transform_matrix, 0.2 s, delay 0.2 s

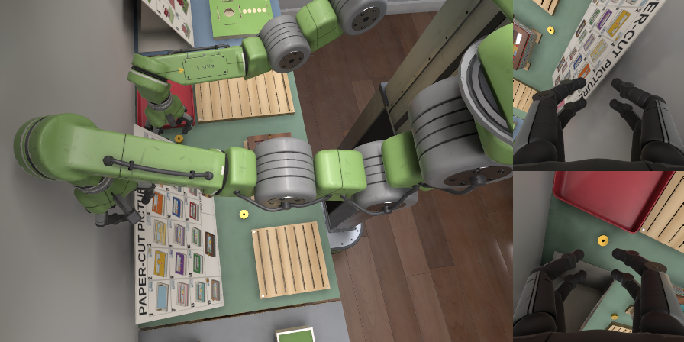R 519 -106 102, 0 2 -100, -91 -43 -1, 40, tips 18 -28 147, 18 28 146, -18 28 147, -18 -28 147. L 574 152 316, 0 0 -100, 82 58 0, 36, tips 18 26 147, 18 -26 147, -18 -27 147, -18 26 146. Base. Camera 378 342 941, -9 -34 -94, -99 13 5
right matrix: 0.425 -0.905 0.003 0.519 -0.905 -0.425 0.018 -0.106 -0.015 -0.010 -1.000 0.102; gripper: 0.040; thumb: 0.018 -0.028 0.147; index: 0.018 0.028 0.146; middle: -0.018 0.028 0.147; ring: -0.018 -0.028 0.147
left matrix: -0.577 0.817 0.000 0.574 0.817 0.577 0.003 0.152 0.003 0.002 -1.000 0.316; gripper: 0.036; thumb: 0.018 0.026 0.147; index: 0.018 -0.026 0.147; middle: -0.018 -0.027 0.147; ring: -0.018 0.026 0.146
base: 0.000 0.000 0.000

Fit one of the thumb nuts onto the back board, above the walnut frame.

right matrix: 0.631 -0.776 -0.004 0.505 -0.776 -0.631 0.009 -0.109 -0.010 -0.003 -1.000 0.091; gripper: 0.041; index: 0.018 0.028 0.147
left matrix: -0.577 0.817 0.000 0.575 0.817 0.577 0.003 0.152 0.002 0.002 -1.000 0.316; gripper: 0.037; thumb: 0.018 0.027 0.147; middle: -0.018 -0.026 0.147; ring: -0.018 0.027 0.147
